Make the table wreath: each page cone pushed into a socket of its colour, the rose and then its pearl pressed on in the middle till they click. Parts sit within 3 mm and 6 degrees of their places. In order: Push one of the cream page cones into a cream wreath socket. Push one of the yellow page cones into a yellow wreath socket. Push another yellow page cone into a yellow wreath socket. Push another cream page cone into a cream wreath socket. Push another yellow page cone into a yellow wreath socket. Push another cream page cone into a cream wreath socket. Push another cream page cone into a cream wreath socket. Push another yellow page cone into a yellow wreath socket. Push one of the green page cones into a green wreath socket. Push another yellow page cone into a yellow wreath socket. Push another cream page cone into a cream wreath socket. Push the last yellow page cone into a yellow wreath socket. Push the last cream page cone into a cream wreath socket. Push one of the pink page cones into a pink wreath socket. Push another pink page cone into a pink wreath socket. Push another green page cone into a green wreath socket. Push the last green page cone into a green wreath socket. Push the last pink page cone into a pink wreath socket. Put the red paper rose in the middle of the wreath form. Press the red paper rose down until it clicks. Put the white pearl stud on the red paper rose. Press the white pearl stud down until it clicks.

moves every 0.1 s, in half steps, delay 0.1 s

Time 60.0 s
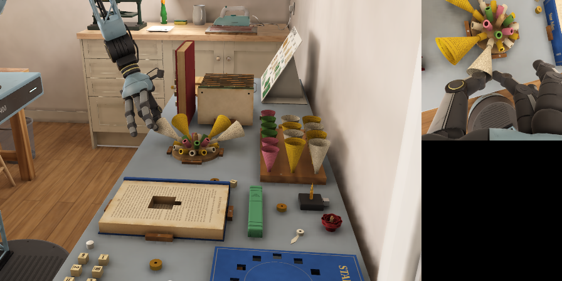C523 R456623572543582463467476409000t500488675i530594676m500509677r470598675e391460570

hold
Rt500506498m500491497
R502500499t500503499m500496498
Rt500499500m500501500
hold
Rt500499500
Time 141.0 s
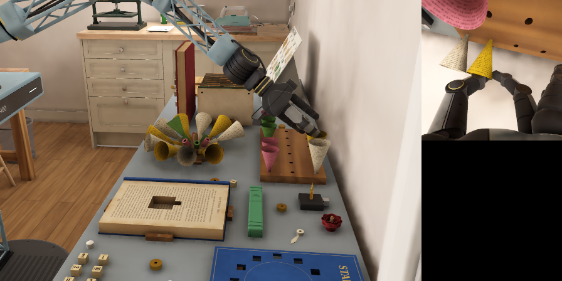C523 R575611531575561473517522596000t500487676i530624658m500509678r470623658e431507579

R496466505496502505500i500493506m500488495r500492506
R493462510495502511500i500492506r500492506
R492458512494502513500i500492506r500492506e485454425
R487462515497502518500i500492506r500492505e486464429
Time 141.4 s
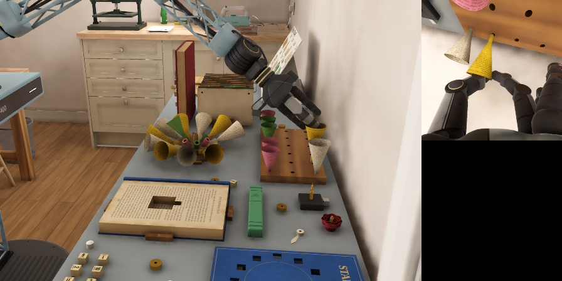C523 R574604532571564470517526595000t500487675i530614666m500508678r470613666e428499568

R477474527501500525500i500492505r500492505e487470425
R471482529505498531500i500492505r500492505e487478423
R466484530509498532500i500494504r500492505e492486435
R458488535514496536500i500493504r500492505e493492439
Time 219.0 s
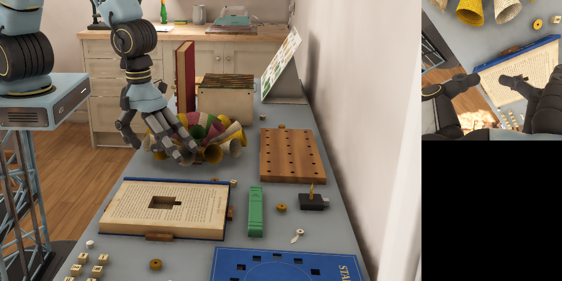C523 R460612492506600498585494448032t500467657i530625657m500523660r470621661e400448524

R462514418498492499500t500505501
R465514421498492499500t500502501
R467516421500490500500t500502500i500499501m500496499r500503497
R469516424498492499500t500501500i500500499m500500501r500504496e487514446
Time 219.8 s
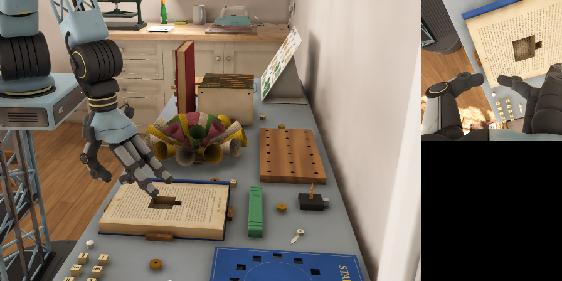C523 R447619461507600498591493459025t500474658i530620661m500522660r470619662e396454504

R478518441498494499500r500503497
R481516444498494499500i500502498r500506495
R481518451
R487518452498496499500
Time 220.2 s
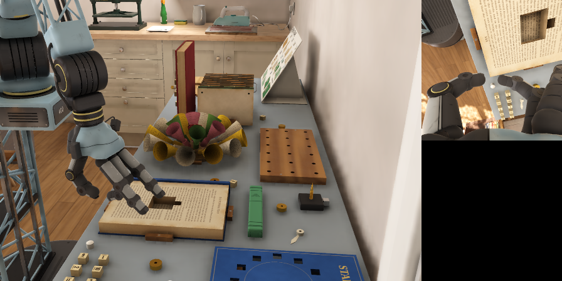C523 R442622447507600498593493463023t500475658i530624657m500522660r470621660e394458496

R489518459498496499500
R493518460498496499500
R492518464
R495518467498498499500
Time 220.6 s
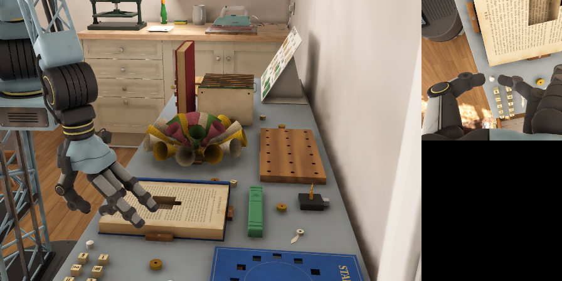C523 R441626440507600498594492466023t500475658i530625657m500522660r470624657e394461490

R497518470499496498500
R497518474
R499518475
R503514482
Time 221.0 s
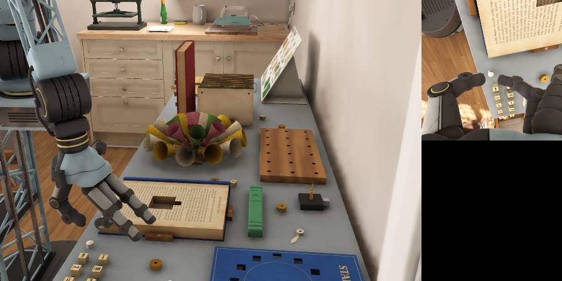C523 R440629434509600498594491468023t500475658i530625657m500522660r470624657e394465484

R503508490
hold
hold
hold
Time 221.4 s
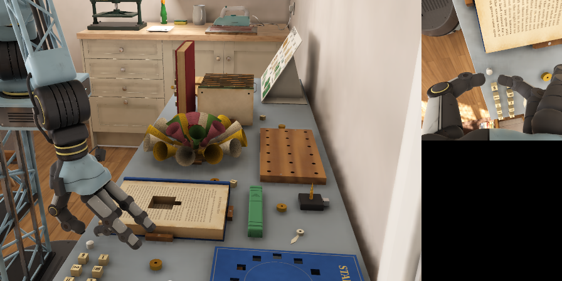C523 R440631432509600498594491468023t500475658i530625657m500522660r470624657e394466483

R498502499
R498506499
R498510499498498501500
R498512501
R499512502
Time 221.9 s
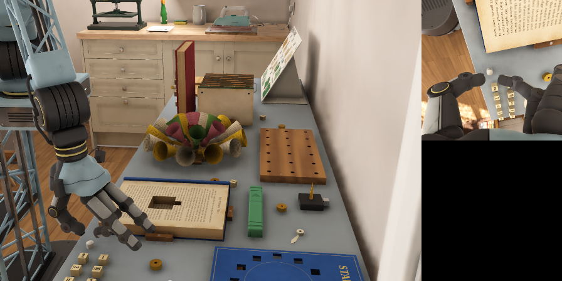C523 R440632432508600497594491468023t500475658i530625657m500522660r470624657e395467483

R500512500
R500512500
R500512500
R499512502
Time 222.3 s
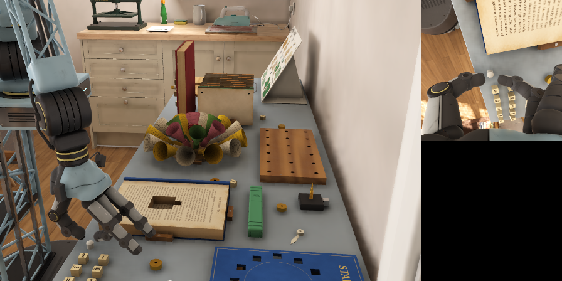C523 R440635432508600496595491469023t500475658i530625657m500522660r470624657e396468481

R500512500
R500512500
R500510500
R500508500
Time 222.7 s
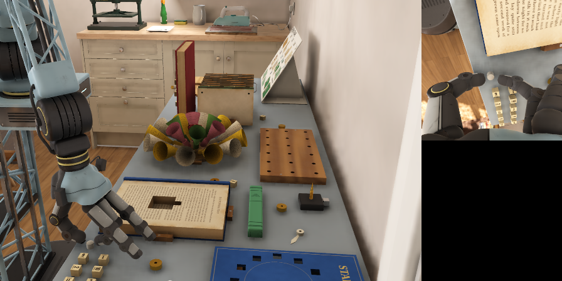C523 R440637432508600497595491469023t500475658i530625657m500522660r470624657e397469480

R500504500
R500504500
hold
R500504500
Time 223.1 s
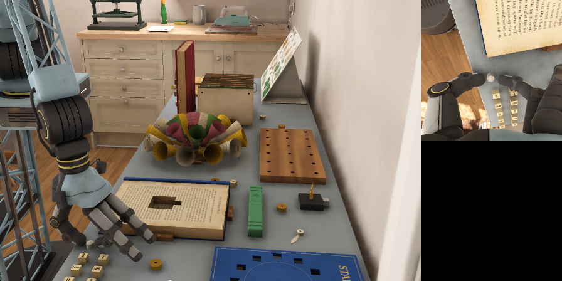C523 R440639432508600497595491469023t500475658i530625657m500522660r470624657e398470479

hold
R500504500
hold
R500500500
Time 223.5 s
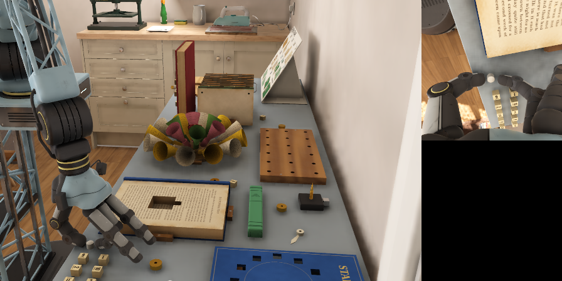C523 R440639432508600496595491469023t500475658i530625657m500522660r470624657e398470479

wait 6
R499500502t500504500m500496500
Rt500505500m500495500
Rm500495500
Rt500504500m500495500
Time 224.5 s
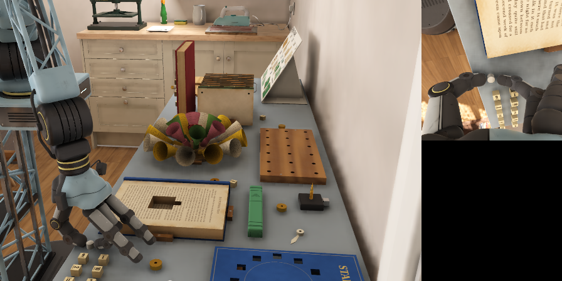C523 R440639432508600496595491469017t500479658i530625657m500519660r470624657e398470479

Rt500503500m500495500
Rt500503500m500495500
Rt500499499i500499501m500498498
R500500500t500501498i500494505m500496497r500496503
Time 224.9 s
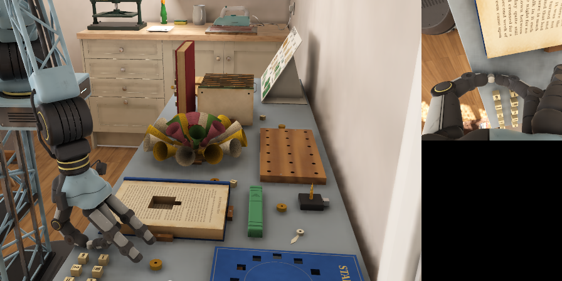C523 R440639432508600496595491469011t500481658i530625657m500515661r470624657e398470479

Ri500493506r500492506
Rt500504498i500493506m500495498r500492507
Rt500503499i500492506r500492506
Ri500492506r500492506
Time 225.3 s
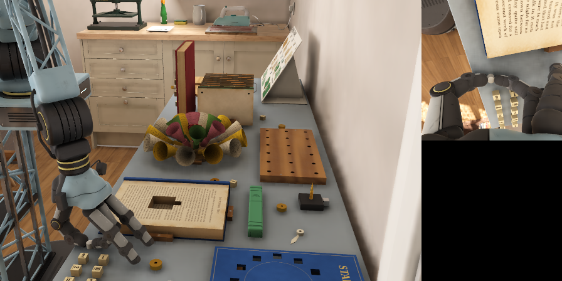C523 R440639432508600496595491469011t500480657i530618663m500515659r470618663e398470479

Ri500492506r500494504
Ri500492505
hold
R500496500
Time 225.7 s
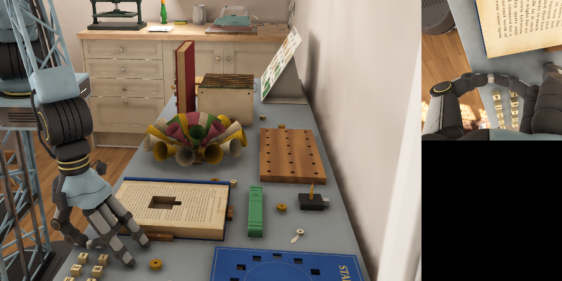C523 R440639432508600496595491469010t500480657i530606671m500514660r470606672e398470479

R500486500i500496502r500505497
R501472502500502500500
R504446507501506498500i500496502
R510426522502510499500
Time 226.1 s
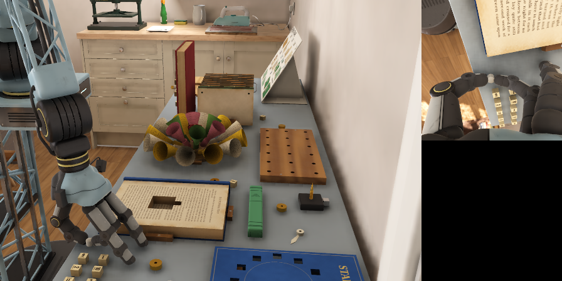C523 R440634433508600496594491467010t500480657i530603672m500514660r470609670e396467483

R524416551502514499500i500497501
R537420584502518501500
R547434608500518500500
R548446619500518500500
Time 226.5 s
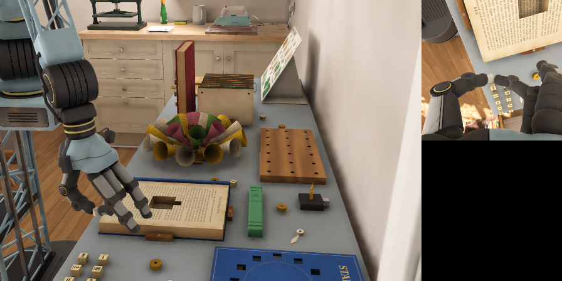C523 R445619445509600496590491458010t500480657i530600674m500514660r470610669e396456501

R551458624500516500500
R551464624499516502500
R552470626501514502500
R550472626502514501500
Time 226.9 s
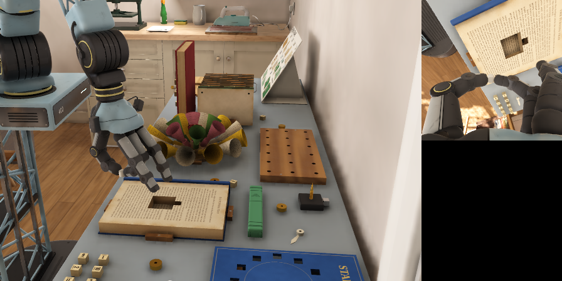C523 R457610473508600494584490447010t500480657i530600674m500514660r470610669e398449520

R549474623500514500500
R549476623500514500500
R550480626500514500500
R552482626502514501500
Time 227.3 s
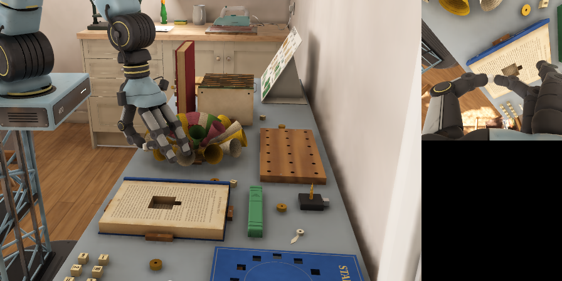C523 R465606495507599493579490439010t500480657i530600674m500514660r470610669e398446534

R551484628502516501500
R551488628500516500500e510498536
R551494630500516500500
R551500628502516501500
